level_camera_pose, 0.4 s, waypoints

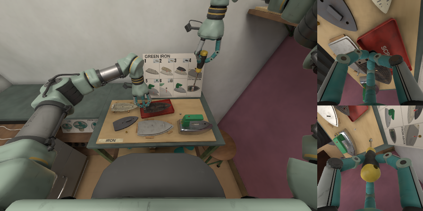R 203 224 488, 0 100 0, 79 0 61, 25, tips 0 -20 144, 18 10 144, -17 10 144. L -86 460 417, 10 99 -11, -18 13 98, 3, tips 0 5 143, 11 -5 145, -11 -4 146. Base. Camera 559, 0 75 67, 100 0 0
R551556372500600500579500561025t500500500i500500500m500500500 L479615354510599489482513598003t500500500i500500500m500500500 B500500500

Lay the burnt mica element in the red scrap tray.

R551556372500600500579500561010t499521489i462484470m538485471 L480626362513598487479516596005t500500499i476503487m525502486
